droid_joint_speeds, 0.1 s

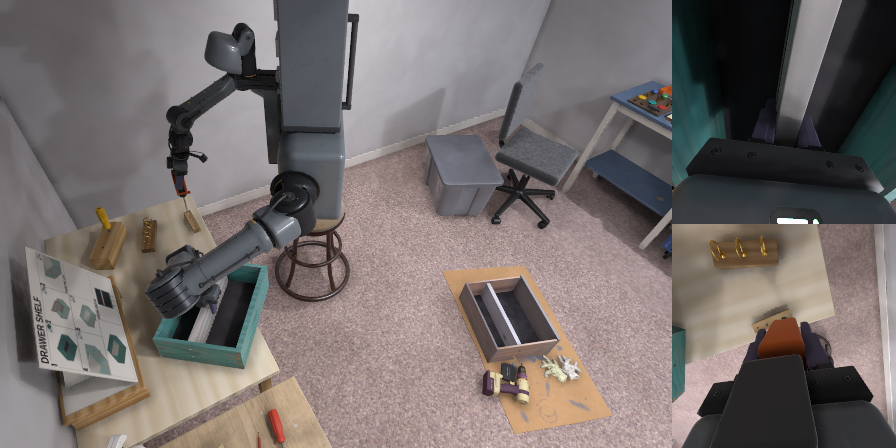R joints 88 53 -107 97 -58 -10 113, 537 -297 1082, 24 8 -97, 34 -94 1, 46. L joints 78 40 -123 111 -54 -22 -122, 343 205 948, 0 -1 -100, -99 15 0, 24. Torso joints 786. Base. Camera -13 1000 2222, -5 -69 -72, -100 2 5

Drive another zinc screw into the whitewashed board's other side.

[-0.05, -0.02, -0.01, -0.05, 0.05, -0.01, -0.03, 0.61, 0.00, 0.00, 0.00, 0.01, 0.00, 0.00, 0.00, 1.00, 0.000, 0.000, 0.000, 0.00]
